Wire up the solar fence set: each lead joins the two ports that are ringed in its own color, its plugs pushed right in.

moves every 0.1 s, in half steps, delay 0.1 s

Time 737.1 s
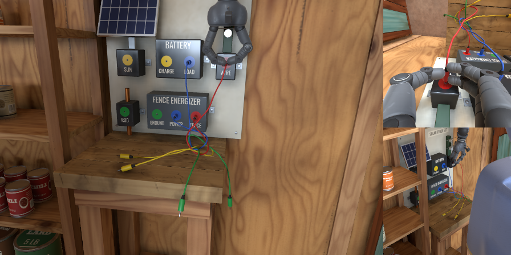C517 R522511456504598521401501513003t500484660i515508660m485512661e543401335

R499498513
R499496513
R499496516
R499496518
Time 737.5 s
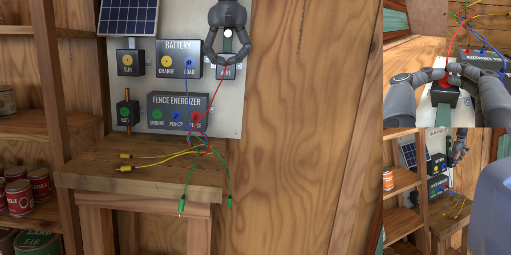C517 R522511458504598521401501513003t500484660i515508660m485512662e542402336

R499498518
R499498518
R501496520
R501498517
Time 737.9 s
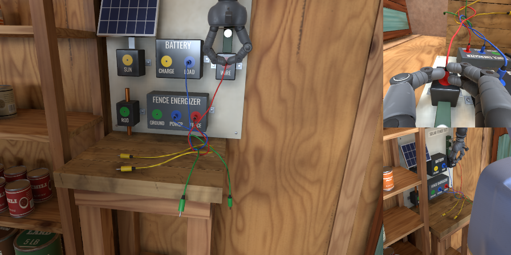C517 R522511459504598520401501513004t500484660i515508660m485512662e542402338

R501498511
R499496507
R497496503
R496496499503500500500
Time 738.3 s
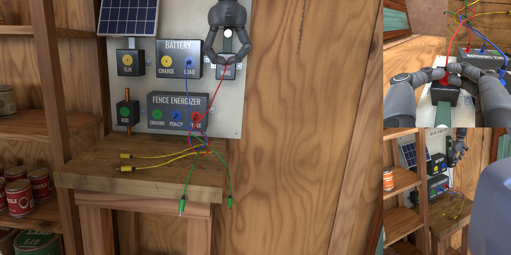C517 R522511459504598521401501514004t500484660i515508660m485512662e542402337

hold
hold
R496496499
R494496497t500516490i500491493m500487491
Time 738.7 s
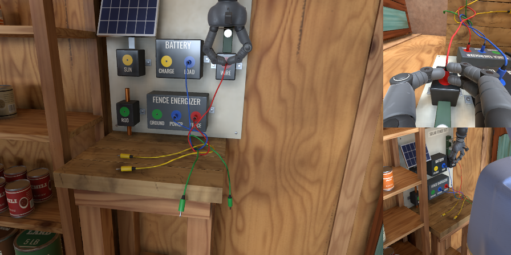C517 R522511459504598522401501514003t500484660i515508660m485512662e543402336

Rt500504495i500503497m500499495
Rt500493499i500513499m500510498
R497496497t500490500i500515500m500512499
Rt500489502i500513502m500512501
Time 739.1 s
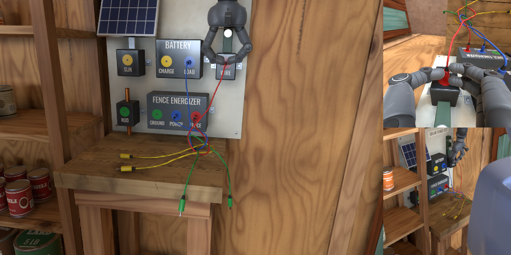C517 R522511459504598522401501514017t500479659i515518659m485519659e543402336

Rt500495500m500505501
R497494497t500499499i500502500
R498482493
R502466486499500501500
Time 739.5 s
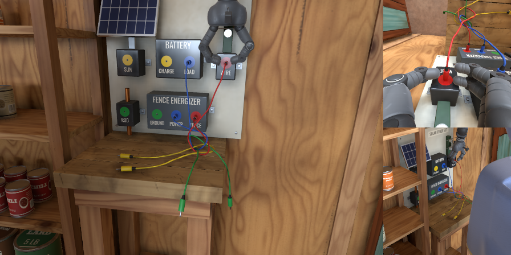C517 R522509458504598522401501514028t500474658i515524660m485524660e543402335

R515460460494506500500
R529468432489514501500
R541490419479528505500e508492483
R549516420469540510500e490492508
